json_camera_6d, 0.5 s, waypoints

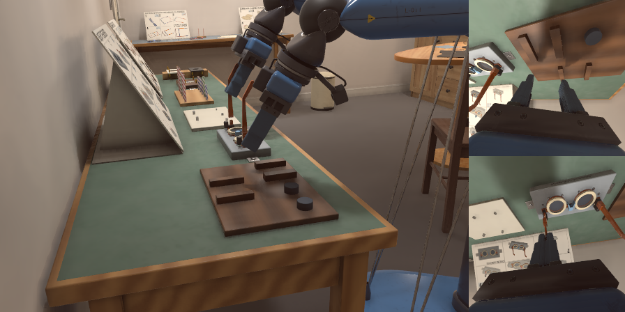R -4 -152 950, -47 86 20, 22 33 -92, 3. L 36 -33 717, -45 80 40, -21 34 -91, 52. Base. Camera 302, -4 -94 -35
{"right": {"position": [-0.004, -0.152, 0.950], "rotation": [0.855, 0.388, 0.343, 0.219, 0.328, -0.919], "gripper": 0.003}, "left": {"position": [0.036, -0.033, 0.717], "rotation": [0.866, 0.499, -0.013, -0.212, 0.344, -0.915], "gripper": 0.052}, "base": [0.000, 0.000, 0.000]}

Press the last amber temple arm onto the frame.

{"right": {"position": [-0.004, -0.146, 0.951], "rotation": [0.856, 0.388, 0.343, 0.219, 0.329, -0.919], "gripper": 0.000}, "left": {"position": [0.036, -0.033, 0.717], "rotation": [0.866, 0.499, -0.013, -0.212, 0.344, -0.915], "gripper": 0.052}, "base": [0.000, 0.000, 0.000]}
